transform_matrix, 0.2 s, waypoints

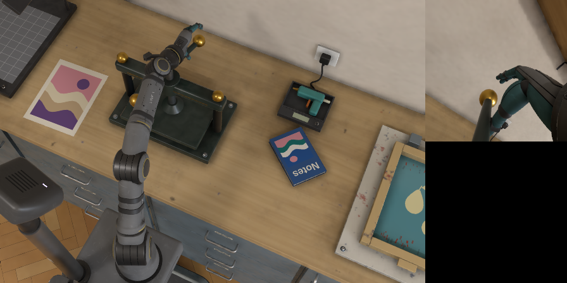R 721 127 1183, 59 -8 -80, 80 -10 60, 81, tips -5 -15 98, 18 89 104, 3 90 105. Camera -241 -388 2645, 40 18 -90, 42 -91 1
matrix: 0.128 0.797 0.590 0.721 0.992 -0.098 -0.084 0.127 -0.009 0.596 -0.803 1.183; gripper: 0.081; thumb: -0.005 -0.015 0.098; index: 0.018 0.089 0.104; middle: 0.003 0.090 0.105

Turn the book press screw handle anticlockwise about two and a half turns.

matrix: -0.072 0.799 0.597 0.682 0.997 0.058 0.042 0.232 -0.001 0.599 -0.801 1.181; gripper: 0.078; thumb: 0.008 -0.001 0.105
